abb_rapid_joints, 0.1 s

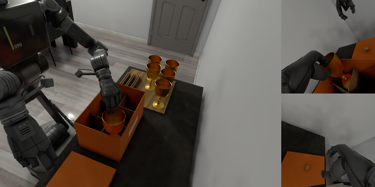R joints 96 57 -85 87 -116 76 -129, 579 -371 334, 0 0 -100, 94 -33 0, 52, tips 15 14 124, 24 80 125, 6 80 125, -10 40 66, -22 39 60. L joints 53 14 -53 88 31 -49 18, 591 -64 239, 36 -27 -89, -68 58 -45, 0, tips 16 -40 124, 23 -53 125, 7 -52 126, -10 -40 63, -21 -38 55. Torso joints 376. Base. Camera 887 -503 826, -27 69 -67, 90 43 9
T_ROB_R: MoveAbsJ [95.9,56.5,-85.3,87.2,-116.0,75.6,-128.5], vmax, fine, tool0;
T_ROB_R: g_MoveTo 51.7;
T_ROB_R: Set_thumb [15.3,13.5,124.3];
T_ROB_R: Set_index [23.6,80.0,125.4];
T_ROB_R: Set_middle [6.1,80.5,125.2];
T_ROB_R: Set_ring [-9.7,40.0,66.3];
T_ROB_R: Set_little [-21.5,39.0,59.7];
T_ROB_L: MoveAbsJ [53.2,13.8,-52.5,87.8,31.5,-49.1,17.9], vmax, fine, tool0;
T_ROB_L: g_MoveTo 0.0;
T_ROB_L: Set_thumb [15.5,-40.0,123.7];
T_ROB_L: Set_index [23.1,-53.0,124.5];
T_ROB_L: Set_middle [7.1,-52.5,125.8];
T_ROB_L: Set_ring [-9.5,-39.7,63.0];
T_ROB_L: Set_little [-20.5,-38.1,54.6];
Set_torso [376.4];
Set_base [0.0,0.0,0.0];

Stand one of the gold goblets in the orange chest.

T_ROB_R: Set_thumb [15.3,13.9,124.3];
T_ROB_R: Set_index [23.7,79.3,125.4];
T_ROB_R: Set_middle [6.0,80.1,125.3];
T_ROB_R: Set_ring [-9.7,40.8,66.3];
T_ROB_R: Set_little [-20.5,39.0,59.7];
T_ROB_L: MoveAbsJ [49.6,13.7,-53.3,85.6,29.1,-44.3,17.2], vmax, fine, tool0;
T_ROB_L: g_MoveTo 0.3;
T_ROB_L: Set_thumb [18.2,-66.7,110.8];
T_ROB_L: Set_index [20.7,-41.7,119.3];
T_ROB_L: Set_middle [4.6,-36.7,116.8];
T_ROB_L: Set_ring [-9.7,-39.8,63.1];
T_ROB_L: Set_little [-20.1,-38.1,54.3];
